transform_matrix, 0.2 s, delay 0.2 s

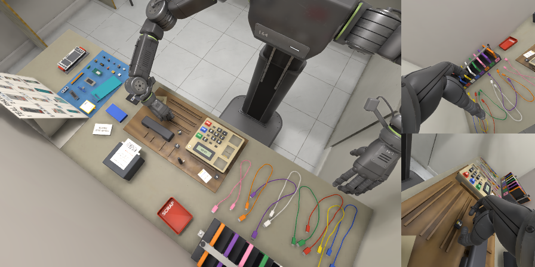R 474 -283 875, 0 0 -100, -2 100 0, 18, tips 14 18 90, 14 60 91, 5 36 62, -8 34 55, -18 32 50. L 423 331 1208, 0 0 -100, -100 0 0, 81, tips 13 10 103, 18 -89 104, 3 -90 105, -11 -90 102, -24 -88 86. Base. Camera 711 111 1738, -28 -23 -93, -58 81 -3
right matrix: -1.000 -0.022 -0.003 0.474 -0.022 1.000 0.004 -0.283 0.003 0.004 -1.000 0.875; gripper: 0.018; thumb: 0.014 0.018 0.090; index: 0.014 0.060 0.091; middle: 0.005 0.036 0.062; ring: -0.008 0.034 0.055; little: -0.018 0.032 0.050
left matrix: 0.000 -1.000 -0.002 0.423 -1.000 0.000 0.000 0.331 0.000 0.002 -1.000 1.208; gripper: 0.081; thumb: 0.013 0.010 0.103; index: 0.018 -0.089 0.104; middle: 0.003 -0.090 0.105; ring: -0.011 -0.090 0.102; little: -0.024 -0.088 0.086
base: 0.000 0.000 0.000

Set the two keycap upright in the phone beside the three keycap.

right matrix: -1.000 -0.024 -0.001 0.474 -0.024 1.000 -0.002 -0.282 0.001 -0.002 -1.000 0.857; middle: 0.005 0.036 0.063
left matrix: 0.000 -1.000 -0.002 0.424 -1.000 0.000 -0.001 0.331 0.001 0.002 -1.000 1.208
